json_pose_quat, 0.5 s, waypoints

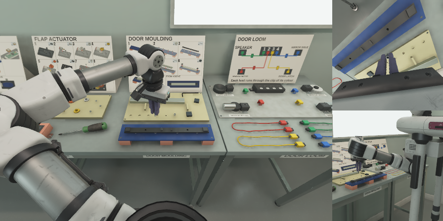R 681 48 91, 0 0 -100, 37 93 0, 9. Base. Head 0 44. Camera 252 1 507, 72 0 -70, 0 -100 0
{"arm": {"position": [0.681, 0.048, 0.091], "rotation": [0.000, -0.190, -0.982, 0.000], "gripper": 0.009}, "base": [0.000, 0.000, 0.000], "head": [0.005, 0.768]}

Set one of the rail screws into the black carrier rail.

{"arm": {"position": [0.627, 0.085, 0.085], "rotation": [0.006, -0.005, -1.000, 0.001], "gripper": 0.000}, "head": [-0.011, 0.765]}
